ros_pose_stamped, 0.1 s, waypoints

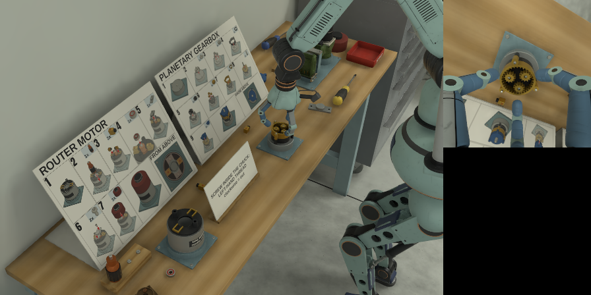R 351 229 80, 3 -6 -100, 9 99 -5, 62, tips 0 -39 143, 33 19 142, -34 20 142. Base. Camera -172 1388 1086, 40 -64 -66, -84 -54 0
pose: {position: {x: 0.3512, y: 0.2295, z: 0.0803}, orientation: {x: 0.046, y: 0.998, z: -0.027, w: 0.015}}
gripper: {position: 0.0616}
thumb: {thumb_x: 0.0000, thumb_y: -0.0388, thumb_z: 0.1431}
index: {index_x: 0.0335, index_y: 0.0195, index_z: 0.1420}
middle: {middle_x: -0.0335, middle_y: 0.0196, middle_z: 0.1424}
base: {forward: 0.0000, left: 0.0000, turn_left: 0.000}

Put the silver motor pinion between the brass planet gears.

pose: {position: {x: 0.3511, y: 0.2295, z: 0.0909}, orientation: {x: 0.046, y: 0.998, z: -0.027, w: 0.015}}
gripper: {position: 0.0645}
thumb: {thumb_x: 0.0000, thumb_y: -0.0403, thumb_z: 0.1432}
index: {index_x: 0.0339, index_y: 0.0196, index_z: 0.1419}
middle: {middle_x: -0.0350, middle_y: 0.0203, middle_z: 0.1423}
base: {forward: 0.0000, left: 0.0006, turn_left: 0.000}
